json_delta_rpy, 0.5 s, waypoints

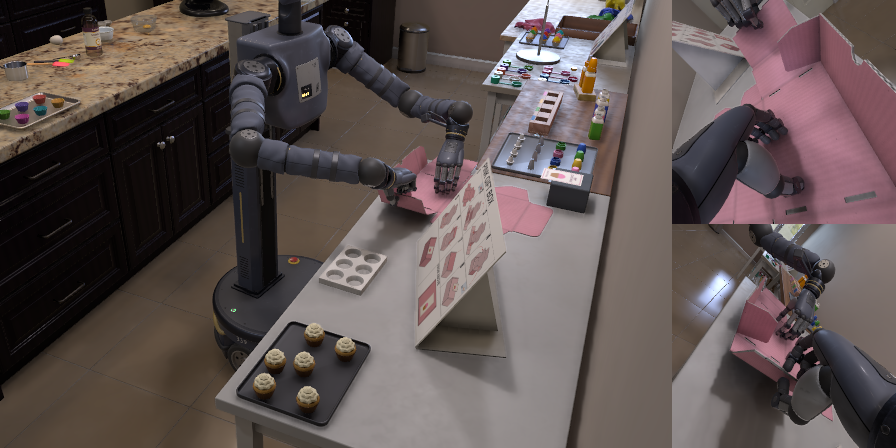R 554 -200 71, 13 34 -93, 0 94 34, 1, tips 18 34 105, 19 57 105, 6 45 63, -10 42 56, -22 42 51. L 573 47 17, 1 0 -100, -20 98 0, 63, tips 15 -8 125, 21 -85 125, 4 -86 125, -12 -86 122, -28 -88 109. Base. Camera 1232 -1685 964, -44 74 -52, 85 52 3

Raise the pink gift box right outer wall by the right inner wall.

{"right": {"position": {"x": -0.9, "y": 76.1, "z": 48.4}, "rotation": {"roll": -21.7, "pitch": -0.2, "yaw": 0.1}, "grip": 0.00, "thumb": {"thumb_x": 1.2, "thumb_y": 7.5, "thumb_z": -2.0}, "index": {"index_x": 1.0, "index_y": -6.1, "index_z": -0.7}, "middle": {"middle_x": 0.0, "middle_y": -0.1, "middle_z": 0.4}, "ring": {"ring_x": -0.6, "ring_y": 1.0, "ring_z": -0.4}, "little": {"little_x": 0.4, "little_y": -0.2, "little_z": 0.2}}, "left": {"position": {"x": -1.9, "y": 2.2, "z": -15.0}, "rotation": {"roll": -0.3, "pitch": 0.7, "yaw": 0.4}, "thumb": {"thumb_x": 5.3, "thumb_y": -1.4, "thumb_z": 0.5}, "index": {"index_x": -0.5, "index_y": -0.2, "index_z": 0.0}, "middle": {"middle_x": -0.3, "middle_y": -3.7, "middle_z": 1.9}, "ring": {"ring_x": -0.1, "ring_y": -0.4, "ring_z": 0.0}, "little": {"little_x": 0.1, "little_y": -0.2, "little_z": -0.4}}}
